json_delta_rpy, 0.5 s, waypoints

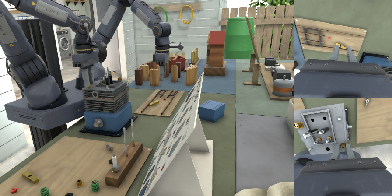R 274 -100 205, 0 0 -100, 11 -99 0, 20. L 446 242 154, 0 0 -100, 22 -98 0, 26. Base. Camera 926 -806 462, -45 82 -34, 88 47 -5

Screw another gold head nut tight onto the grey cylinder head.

{"right": {"position": {"x": 0.2, "y": -0.4, "z": -0.6}, "rotation": {"roll": -0.1, "pitch": 0.0, "yaw": -2.1}, "grip": 0.00}, "left": {"position": {"x": 0.2, "y": 0.1, "z": -0.2}}, "base": {"forward": 0.0, "left": 0.1, "turn_left": 0.0}}
